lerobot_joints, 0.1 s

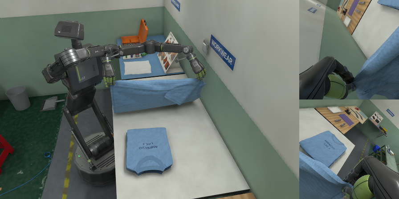R joints 127 -5 -91 113 100 -102 141, 304 65 352, 1 0 -100, 88 -47 0, 0, tips 16 30 123, 21 45 124, 3 44 124, -12 47 121, -28 88 110. L joints 95 59 -88 41 106 -55 -64, 623 591 300, 26 34 -91, -84 54 -4, 0, tips 16 -36 125, 22 -53 126, 7 -50 127, -12 -47 122, -28 -49 110. Torso joints 454. Base. Camera 1391 -590 1173, -59 53 -61, 68 73 -2
{"right_j1.pos": 127.3, "right_j2.pos": -4.9, "right_j3.pos": -91.1, "right_j4.pos": 112.7, "right_j5.pos": 99.9, "right_j6.pos": -101.8, "right_j7.pos": 141.2, "right_grip.pos": 0, "right_thumb_x.pos": 15.9, "right_thumb_y.pos": 29.5, "right_thumb_z.pos": 123.2, "right_index_x.pos": 21.1, "right_index_y.pos": 45.4, "right_index_z.pos": 124.0, "right_middle_x.pos": 3.3, "right_middle_y.pos": 43.8, "right_middle_z.pos": 123.8, "right_ring_x.pos": -12.2, "right_ring_y.pos": 47.2, "right_ring_z.pos": 121.1, "right_little_x.pos": -28.0, "right_little_y.pos": 87.8, "right_little_z.pos": 109.7, "left_j1.pos": 95.4, "left_j2.pos": 59.1, "left_j3.pos": -87.9, "left_j4.pos": 41.1, "left_j5.pos": 106.4, "left_j6.pos": -54.9, "left_j7.pos": -64.4, "left_grip.pos": 0, "left_thumb_x.pos": 15.6, "left_thumb_y.pos": -36.4, "left_thumb_z.pos": 125.0, "left_index_x.pos": 21.8, "left_index_y.pos": -52.9, "left_index_z.pos": 125.8, "left_middle_x.pos": 7.0, "left_middle_y.pos": -50.5, "left_middle_z.pos": 126.6, "left_ring_x.pos": -12.4, "left_ring_y.pos": -47.0, "left_ring_z.pos": 121.9, "left_little_x.pos": -27.7, "left_little_y.pos": -49.0, "left_little_z.pos": 109.5, "t1.pos": 454.3, "forward.pos": 0.0, "left.pos": 0.0, "turn_left.pos": 0.0}

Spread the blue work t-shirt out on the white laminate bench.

{"right_j1.pos": 128.5, "right_j2.pos": -4.9, "right_j3.pos": -91.0, "right_j4.pos": 112.6, "right_j5.pos": 101.0, "right_j6.pos": -101.3, "right_j7.pos": 141.0, "right_grip.pos": 0, "right_thumb_x.pos": 19.8, "right_thumb_y.pos": 62.7, "right_thumb_z.pos": 109.1, "right_index_x.pos": 18.0, "right_index_y.pos": 27.0, "right_index_z.pos": 114.2, "right_middle_x.pos": 5.4, "right_middle_y.pos": 37.3, "right_middle_z.pos": 119.6, "right_ring_x.pos": -12.2, "right_ring_y.pos": 47.6, "right_ring_z.pos": 121.6, "right_little_x.pos": -27.9, "right_little_y.pos": 88.5, "right_little_z.pos": 109.8, "left_j1.pos": 95.8, "left_j2.pos": 60.4, "left_j3.pos": -88.0, "left_j4.pos": 43.2, "left_j5.pos": 105.9, "left_j6.pos": -54.4, "left_j7.pos": -63.6, "left_grip.pos": 0, "left_thumb_x.pos": 20.5, "left_thumb_y.pos": -76.8, "left_thumb_z.pos": 103.3, "left_index_x.pos": 18.9, "left_index_y.pos": -31.1, "left_index_z.pos": 115.1, "left_middle_x.pos": 4.7, "left_middle_y.pos": -36.7, "left_middle_z.pos": 119.0, "left_ring_x.pos": -12.4, "left_ring_y.pos": -47.7, "left_ring_z.pos": 121.9, "left_little_x.pos": -27.6, "left_little_y.pos": -49.3, "left_little_z.pos": 109.5, "t1.pos": 454.6, "forward.pos": 0.1, "left.pos": 0.0, "turn_left.pos": 0.0}
